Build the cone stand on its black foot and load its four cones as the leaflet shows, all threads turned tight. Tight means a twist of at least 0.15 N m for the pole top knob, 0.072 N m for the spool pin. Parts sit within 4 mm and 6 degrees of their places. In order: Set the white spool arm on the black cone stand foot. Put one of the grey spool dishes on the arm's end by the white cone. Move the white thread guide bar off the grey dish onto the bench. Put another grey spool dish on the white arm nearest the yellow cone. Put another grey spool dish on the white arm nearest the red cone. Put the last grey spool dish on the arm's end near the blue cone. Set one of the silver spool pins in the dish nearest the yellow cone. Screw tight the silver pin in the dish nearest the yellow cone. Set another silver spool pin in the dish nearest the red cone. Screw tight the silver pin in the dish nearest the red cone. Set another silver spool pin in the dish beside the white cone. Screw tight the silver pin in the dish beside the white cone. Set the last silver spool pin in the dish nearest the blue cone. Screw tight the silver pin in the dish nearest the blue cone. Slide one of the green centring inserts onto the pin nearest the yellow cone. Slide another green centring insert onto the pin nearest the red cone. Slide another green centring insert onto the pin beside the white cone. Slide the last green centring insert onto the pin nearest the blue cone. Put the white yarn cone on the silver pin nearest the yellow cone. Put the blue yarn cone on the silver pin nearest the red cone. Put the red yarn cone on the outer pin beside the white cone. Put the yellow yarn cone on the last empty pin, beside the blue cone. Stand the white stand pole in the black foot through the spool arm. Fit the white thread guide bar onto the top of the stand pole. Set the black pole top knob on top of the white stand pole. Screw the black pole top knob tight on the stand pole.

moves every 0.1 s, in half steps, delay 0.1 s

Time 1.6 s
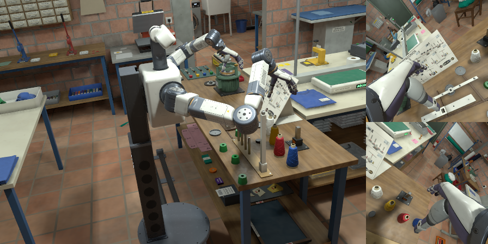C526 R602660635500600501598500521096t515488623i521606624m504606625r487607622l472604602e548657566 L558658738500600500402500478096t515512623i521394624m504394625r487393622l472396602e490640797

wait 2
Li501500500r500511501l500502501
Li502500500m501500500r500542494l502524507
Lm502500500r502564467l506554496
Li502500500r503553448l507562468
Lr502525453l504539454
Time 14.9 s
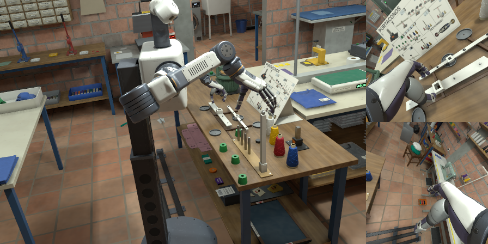C526 R550624525500600500597500474096t515488623i521606624m504606625r487607622l472604602e457596489 L537719762500600500402500478053t515488624i524420626m506419625r490460566l478461559e437675728

L500532500t500495500i500503500m500503500
Lt500501500i500499500m500501500
L500500500t500501500
hold
hold
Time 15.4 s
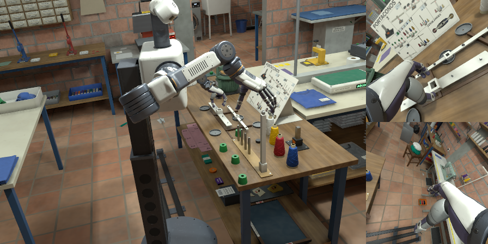C526 R550624525500600500597500474096t515488623i521606624m504606625r487607622l472604602e457596489 L537724762500600500402500478051t515487624i524420626m506420625r490460566l478461559e438676727

L500500500
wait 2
L500522500
L500542502
L500554502
L500546502
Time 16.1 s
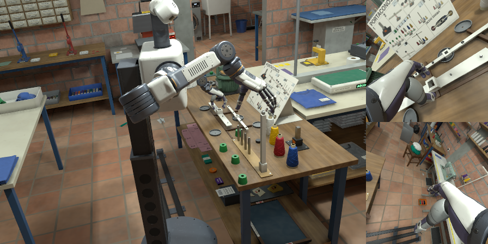C526 R550624525500600500597500474096t515488623i521606624m504606625r487607622l472604602e457596489 L537730762500600500402500478051t515487624i524420626m506420625r490460566l478461559e439677726

L500530500
hold
hold
hold
Lt500495500i500505500m500505500
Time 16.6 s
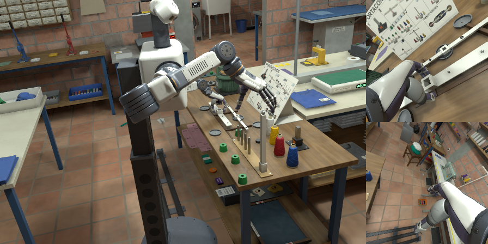C526 R550624525500600500597500474096t515488623i521606624m504606625r487607622l472604602e457596489 L537734762500600500402500478051t515487624i524420626m506420625r490460566l478461559e439678725

hold
Lt500495500i500505500m501505500
Lt500496500i500506500m501505500
Lt500496500i500506500m500505500
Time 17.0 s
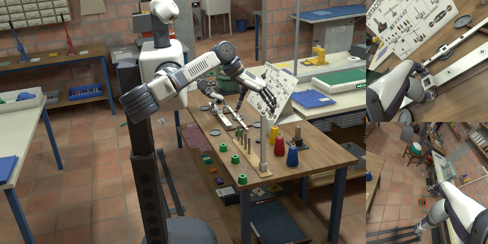C526 R550624525500600500597500474096t515488623i521606624m504606625r487607622l472604602e457596489 L537734762500600500402500478040t515481624i524426626m507426625r490460566l478461559e439678725

Lt500496500i500506500m500502500
Lt500496500i500500499m500499500
Lt500496500
Lt500495499i499505499m500504499
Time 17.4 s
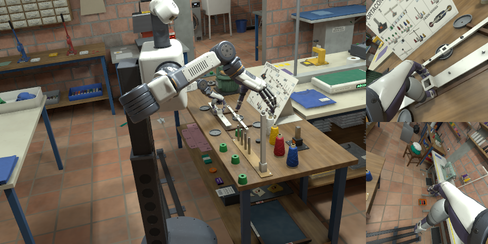C526 R550624525500600500597500474096t515488623i521606624m504606625r487607622l472604602e457596489 L537734762500600500402500478035t515478625i524428625m507427626r490460566l478461559e439678725

Lt501485496i499511498m499510497r500500498l501499498
Lt502475492i498516497m499515495r500500497
Lt503471490i498516496m499514495l501499497
L500490500i498516496r500500497
L500472500r500500497l501500498
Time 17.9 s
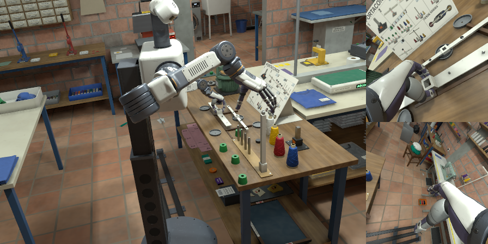C526 R550624525500600500597500474096t515488623i521606624m504606625r487607622l472604602e457596489 L537734762500600500402500478030t515476624i523431625m506431625r490460563l479460557e439678725

L500458500l500500498
L500452500r500500497l500500498
L500462500
L502476500r500499497l500499498
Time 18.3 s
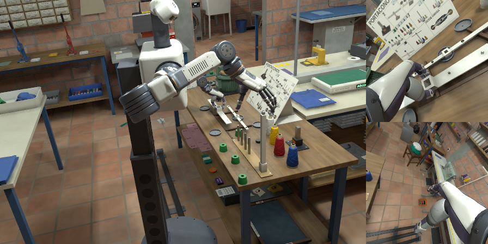C526 R550624525500600500597500474096t515488623i521606624m504606625r487607622l472604602e457596489 L537726762500600500402500478030t515476624i523431626m506430625r490460560l479460554e438676727

hold
hold
Lt502472490i499517495r500499498l500499498
L502496498
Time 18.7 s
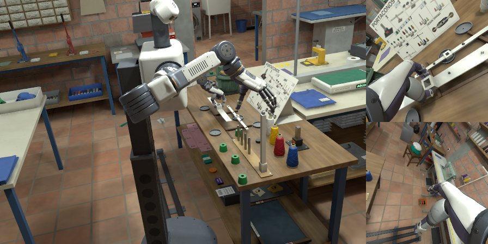C526 R550624525500600500597500474096t515488623i521606624m504606625r487607622l472604602e457596489 L537725762500600500402500478030t515476624i523431626m506430625r490459558l478459553e438676727

L513486483
L528474464t502472491r499498499
L544458443
L556448430
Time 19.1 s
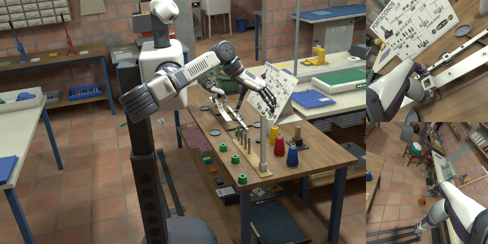C526 R550624525500600500597500474096t515488623i521606624m504606625r487607622l472604602e457596489 L540722758500600500402500478030t515476624i524431625m506430625r490458556l478458551e440677726

L564440421
L566440418
L566440416
L568442418e579524495
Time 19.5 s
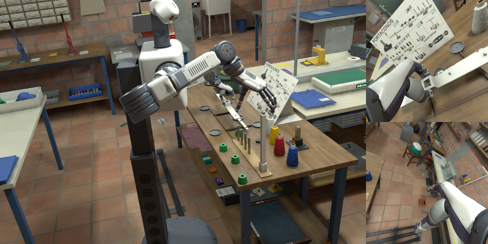C526 R550624525500600500597500474096t515488623i521606624m504606625r487607622l472604602e457596489 L553711743500600500402500478030t514476624i524431625m506430625r490457556l478458551e451681727

L571446413498502498500
L572456409
L574472407t504471490m500513496
L574484407498500500500
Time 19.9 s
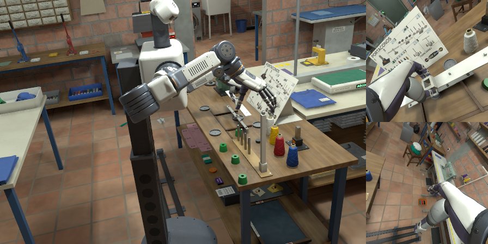C526 R550624525500600500597500474096t515488623i521606624m504606625r487607622l472604602e457596489 L566702726500600499402500479030t514476624i524431625m506430625r490457556l478458551e468685724

L578492404
L576496404
L578498404498500498500
L578498404
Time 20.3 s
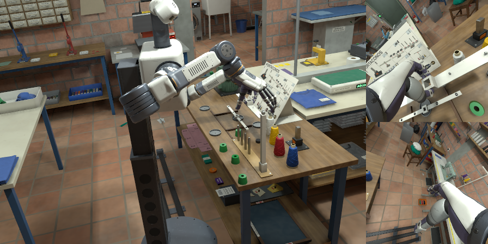C526 R550624525500600500597500474096t515488623i521606624m504606625r487607622l472604602e457596489 L581701708500600499402500479030t514476624i525431625m507430625r490457556l478458551e486688715

L576498406
L576498404
L576500404
L577500402e578478461
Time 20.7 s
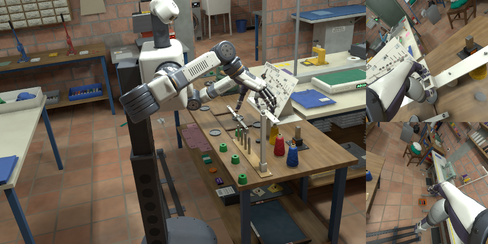C526 R550624525500600500597500474096t515488623i521606624m504606625r487607622l472604602e457596489 L597701689500600498402500479030t514476624i525431625m507430625r490457556l478458551e502688703

L578502404498500498500t505471490i497517495e581464489
L576506406e586452502
L574508409e585446498
L574508409e586442484
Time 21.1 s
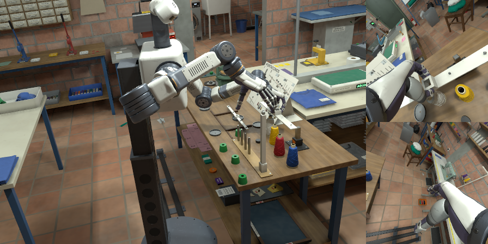C526 R550624525500600500597500474096t515488623i521606624m504606625r487607622l472604602e457596489 L612702670501600497402500479030t516476624i524431625m507431625r490457556l478458551e519679701

L573508411498500498500e576450459
L568508416e562458440
L552506431
L539502450
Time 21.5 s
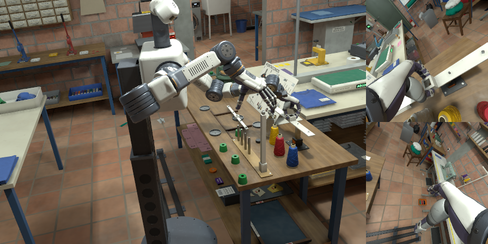C526 R550624525500600500597500474096t515488623i521606624m504606625r487607622l472604602e457596489 L626704653501600497402500479030t516476624i524431625m506431625r490457556l478458551e532670691

L520500474
hold
hold
L500498500
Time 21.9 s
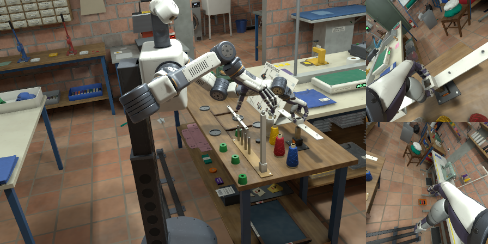C526 R550624525500600500597500474096t515488623i521606624m504606625r487607622l472604602e457596489 L630704649501600497402500479030t516476624i524431625m506431625r490457556l478458551e534669688

hold
hold
Lt502471491
hold
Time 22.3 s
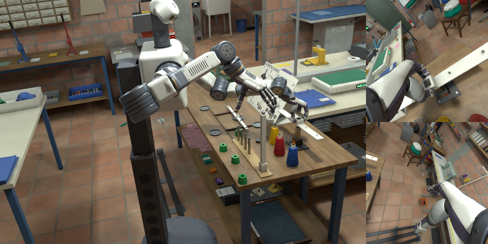C526 R550624525500600500597500474096t515488623i521606624m504606625r487607622l472604602e457596489 L630705648501600497402501479030t516476624i524431625m506431625r490457556l478458551e534669688

hold
L498504498504500499500
L495512497506500501500
L495520497506500501500
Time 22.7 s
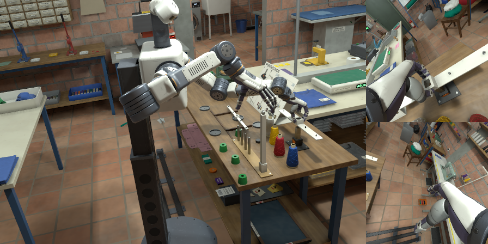C526 R550624525500600500597500474096t515488623i521606624m504606625r487607622l472604602e457596489 L630705649502600497402501479030t515476624i524431625m506431625r490457556l478458551e534669687

L498520498
L500516500
L500512500
hold
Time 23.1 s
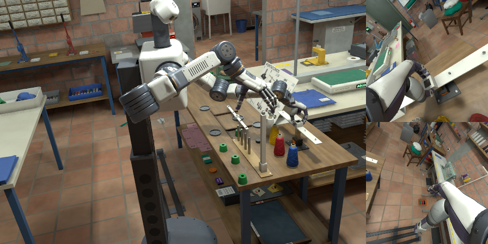C526 R550624525500600500597500474096t515488623i521606624m504606625r487607622l472604602e457596489 L629709648501600500402501479030t515476624i524431625m506431625r490457556l478458551e533669686

hold
hold
L500520500500498500500
L500544500
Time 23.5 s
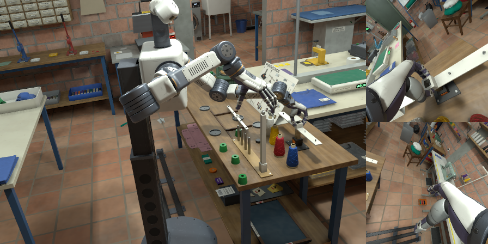C526 R550624525500600500597500474096t515488623i521606624m504606625r487607622l472604602e457596489 L629710648501600500402501479030t515476624i524431625m506431625r490457556l478458551e533669686

L498564500500496502500
L500564500
L500554500
L500538500500498500500
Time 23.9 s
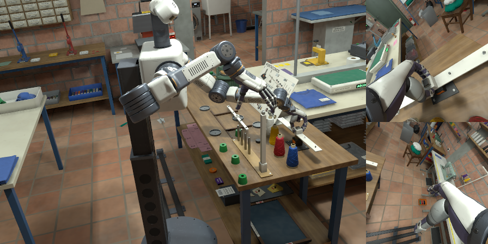C526 R550624525500600500597500474096t515488623i521606624m504606625r487607622l472604602e457596489 L629722648500600500403500477030t515476624i524431625m506431625r490457556l478458551e532671683

L500518500
L500508500
hold
hold
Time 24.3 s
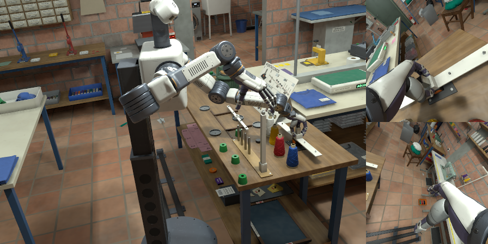C526 R550624525500600500597500474096t515488623i521606624m504606625r487607622l472604602e457596489 L630726648500600500403500476030t515476624i524432625m506431625r490457556l478458551e532671682

hold
Lt502485496i499509498m500506498
L498502500t501500500i500500501m500501500
Lt500502500i500498500m500498500
L498496500t500504500i500496500m500496500
L499478504t500509500i500490499m500490500r500501502l500501501
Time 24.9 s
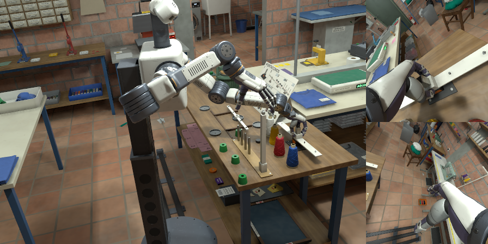C526 R550624525500600500597500474096t515488623i521606624m504606625r487607622l472604602e457596489 L629726648500600500403500476034t515479624i524430626m507429626r490457556l478458551e532671682

L496456513500498500500t500521499i500477499m500477499r501504503l501503503
L485448541500490500500t500523500i500476500m500477500r500501505l500501504
L473450572500482500500t500516500i500484500r500501504l501501503e479516561
L463456596500476500500r500499505l500500502
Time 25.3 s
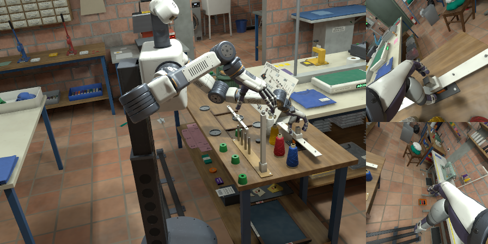C526 R550624525500600500597500474096t515488623i521606624m504606625r487607622l472604602e457596489 L628719651500600500404500474071t515496624i524409626m507410625r490460559l478461554e531672686

L462456603500476500500r500501505l500500503
L461458605500474502500l500500503
L461456605500474502500r500500502
L461456605500474500500r500500501l501500502
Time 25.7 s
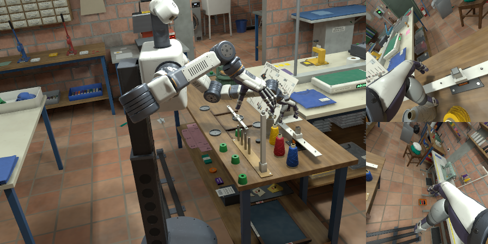C526 R550624525500600500597500474096t515488623i521606624m504606625r487607622l472604602e457596489 L621711670500600500409500458084t515503624i524404626m507403626r490460565l478460557e525675699

L459458605500474500500r500500501
L459460605500474502500e473498560
L457462606500474502500
L450470603500474502500
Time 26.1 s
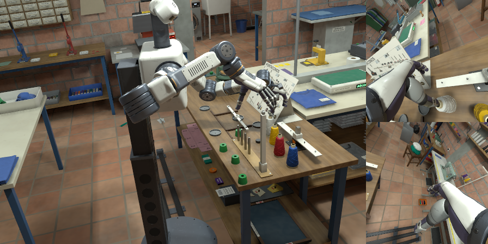C526 R550624525500600500597500474096t515488623i521606624m504606625r487607622l472604602e457596489 L612701693500600500419500441084t515503625i524404626m507403626r490460566l479460559e517676713

L444478600500472500500
L435488598500472500500
L431494596500470502500
L426498593500472502500
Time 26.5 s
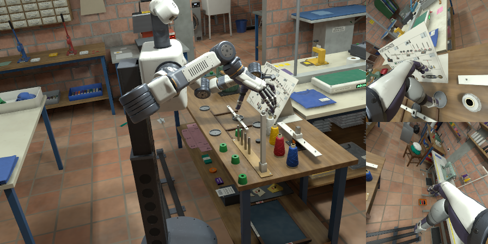C526 R550624525500600500597500474096t515488623i521606624m504606625r487607622l472604602e457596489 L600697713501600499432500427084t515503625i524404626m507403626r490460566l479460559e507677723

L428500593500472502500e438498548
L426500593502472500500
L426500595502470500500
L424500594500470502500
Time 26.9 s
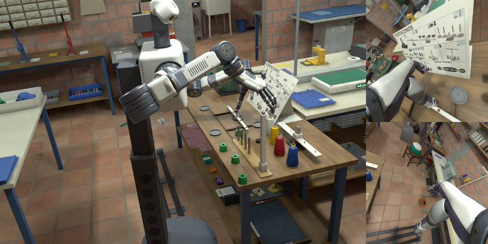C526 R550624525500600500597500474096t515488623i521606624m504606625r487607622l472604602e457596489 L586697731501600500447500415084t515503625i524404626m507403626r490460566l479460559e494677732

L426500593500472502500
L426500593500472502500
L426504593500472500500
L423512590500470500500e433490525
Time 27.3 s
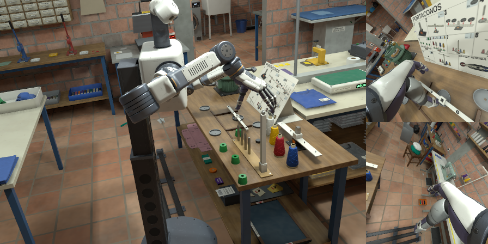C526 R550624525500600500597500474096t515488623i521606624m504606625r487607622l472604602e457596489 L573697748500600500462500407084t515503625i524404626m507403626r490460566l479460559e485676736

L418524585500472500500
L414538575500472502500
L415548567502474502500
L414554561502476502500
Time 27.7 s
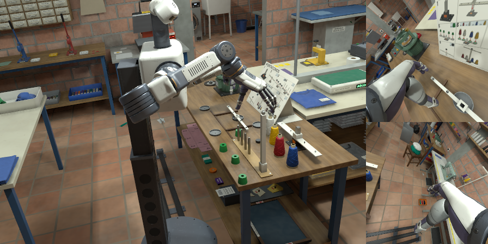C526 R550624525500600500597500474096t515488623i521606624m504606625r487607622l472604602e457596489 L557701764500600499480499402084t515503625i524404626m507403626r490460566l479460559e471675739

L413558559500476500500
L413560559500476500500
L413560559500476500500e442500482
L415560559502476502500e446498484
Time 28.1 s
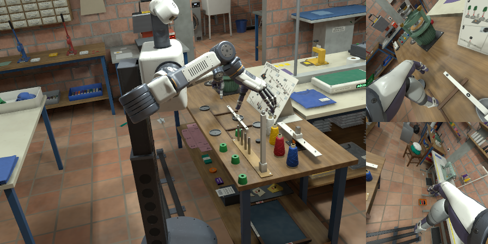C526 R550624525500600500597500474096t515488623i521606624m504606625r487607622l472604602e457596489 L538714777500600500499500400084t515503625i524404626m507403626r490460566l479460559e455676735

L415558559502476500500e452498485
L421556554500478500500
L424550551500478500500
L440540540500482500500
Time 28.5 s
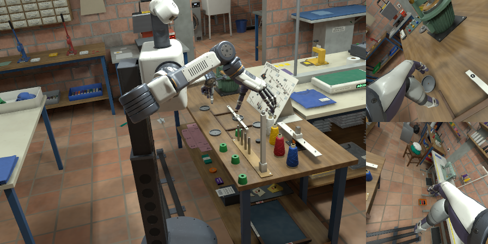C526 R550624525500600500597500474096t515488623i521606624m504606625r487607622l472604602e457596489 L522725788500600499514499401084t515503625i524404626m507403626r490460566l479460559e447676732

L455530531502488502500
L477516517502494502500
hold
hold
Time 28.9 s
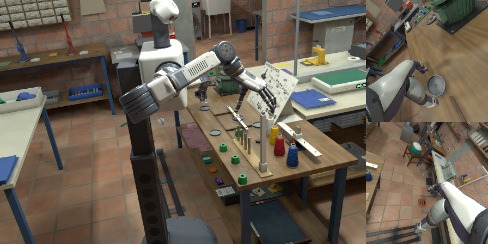C526 R550624525500600500597500474096t515488623i521606624m504606625r487607622l472604602e457596489 L514730794500600500522500402084t515503625i524404626m507403626r490460566l479460559e445676731

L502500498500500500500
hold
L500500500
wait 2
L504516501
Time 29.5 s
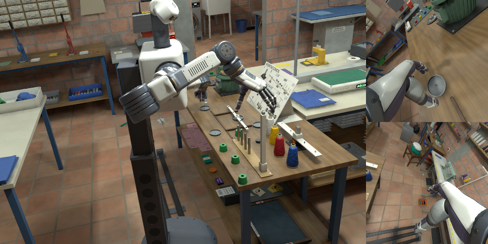C526 R550624525500600500597500474096t515488623i521606624m504606625r487607622l472604602e457596489 L514730794500600500522500402084t515503625i524404626m507403626r490460566l479460559e445676731

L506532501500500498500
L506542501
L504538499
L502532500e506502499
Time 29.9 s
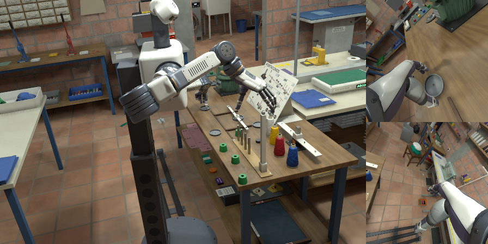C526 R550624525500600500597500474096t515488623i521606624m504606625r487607622l472604602e457596489 L515736794500600500522500402084t515503625i524404626m507403626r490460566l479460559e447678729

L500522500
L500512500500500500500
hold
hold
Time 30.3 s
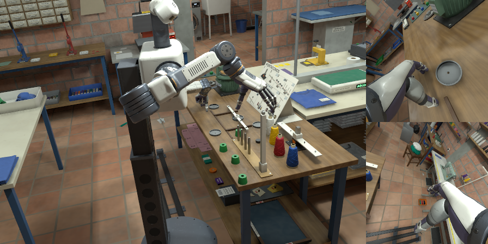C526 R550624525500600500597500474096t515488623i521606624m504606625r487607622l472604602e457596489 L515740794500600500522500402084t515503625i524404626m507403625r490460566l479460559e448678730

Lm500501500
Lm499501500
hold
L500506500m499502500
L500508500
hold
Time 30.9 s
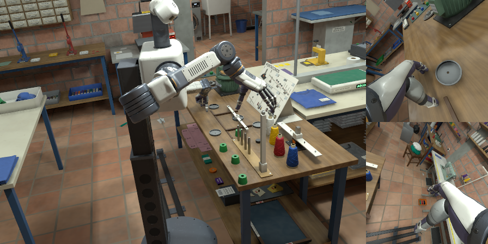C526 R550624525500600500597500474096t515488623i521606624m504606625r487607622l472604602e457596489 L515740794500600501522501402084t515503625i524404626m506403625r490460566l479460559e448678729

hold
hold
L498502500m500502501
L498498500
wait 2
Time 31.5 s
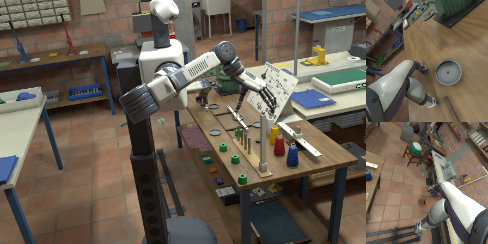C526 R550624525500600500597500474096t515488623i521606624m504606625r487607622l472604602e457596489 L515740794500600500522500402084t515503625i524404626m506404625r490460566l479460559e448678730

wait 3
L500500500
L500496500
L500482500
L504464501m500499500
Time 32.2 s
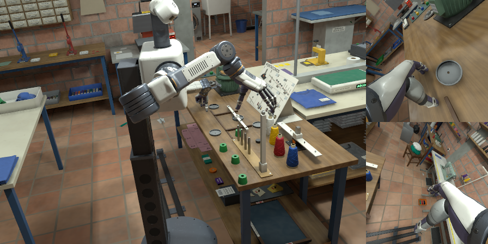C526 R550624525500600500597500474096t515488623i521606624m504606625r487607622l472604602e457596489 L515739794500600500522500402083t515503625i524404626m506405626r490460566l479460559e447678730

L521456504
L542458508
L561474513
L568490516
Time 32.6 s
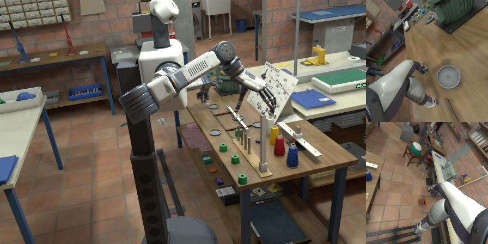C526 R550624525500600500597500474096t515488623i521606624m504606625r487607622l472604602e457596489 L520731795500600500522500402084t515503625i524404626m506404626r490460566l479460559e452677733

L560502515
L545502512e544496516
L523500506
hold
